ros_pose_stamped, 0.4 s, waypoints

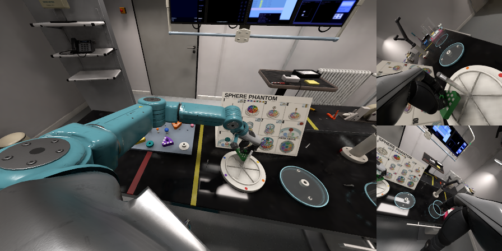R 341 -356 427, 0 0 -100, 100 0 0, 96, tips 15 -12 123, 21 106 124, 4 106 125. L 533 73 92, 7 4 -100, -64 77 -2, 4, tips 15 -35 124, 22 -56 125, 5 -54 125. Base. Head 39 42. Camera 94 53 565, 58 47 -67, 63 -77 0
right_pose: {position: {x: 0.3406, y: -0.3562, z: 0.4268}, orientation: {x: -0.707, y: -0.707, z: 0.000, w: 0.000}}
right_gripper: {position: 0.0960}
right_thumb: {thumb_x: 0.0150, thumb_y: -0.0120, thumb_z: 0.1231}
right_index: {index_x: 0.0212, index_y: 0.1056, index_z: 0.1243}
right_middle: {middle_x: 0.0040, middle_y: 0.1063, middle_z: 0.1253}
left_pose: {position: {x: 0.5326, y: 0.0729, z: 0.0921}, orientation: {x: -0.343, y: 0.939, z: 0.005, w: 0.039}}
left_gripper: {position: 0.0045}
left_thumb: {thumb_x: 0.0151, thumb_y: -0.0352, thumb_z: 0.1239}
left_index: {index_x: 0.0216, index_y: -0.0556, index_z: 0.1251}
left_middle: {middle_x: 0.0045, middle_y: -0.0537, middle_z: 0.1251}
base: {forward: 0.0000, left: 0.0000, turn_left: 0.000}
head: {pan: 0.687, tilt: 0.731}

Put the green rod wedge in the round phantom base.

right_pose: {position: {x: 0.3406, y: -0.3562, z: 0.4267}, orientation: {x: -0.707, y: -0.707, z: 0.000, w: 0.000}}
left_pose: {position: {x: 0.5317, y: 0.0726, z: 0.0889}, orientation: {x: -0.344, y: 0.938, z: 0.005, w: 0.042}}
left_gripper: {position: 0.0000}
left_thumb: {thumb_x: 0.0166, thumb_y: -0.0458, thumb_z: 0.1209}
left_index: {index_x: 0.0202, index_y: -0.0491, index_z: 0.1229}
left_middle: {middle_x: 0.0038, middle_y: -0.0501, middle_z: 0.1241}
